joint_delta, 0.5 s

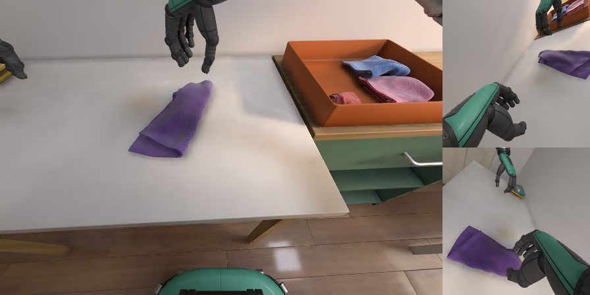R joints 116 28 -71 93 95 -69 1, 563 53 937, 3 8 -100, 40 91 8, 36, tips 15 21 124, 21 72 125, 4 72 125, -13 73 121, -28 75 109. L joints 15 80 37 106 103 -79 -18, 516 403 928, 12 -9 -99, -84 52 -15, 40, tips 15 -20 124, 21 -74 125, 4 -74 125, -13 -75 122, -28 -77 109. Torso joints 81. Base. Head 0 32. Camera 246 0 1086, 59 0 -80, 0 -100 0

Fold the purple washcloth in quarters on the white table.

R507477472488486512522499t500500500i500500500m500501500r500499501 L501501501500501499500501t500501500i500500500m501500500r500500500 B500500500
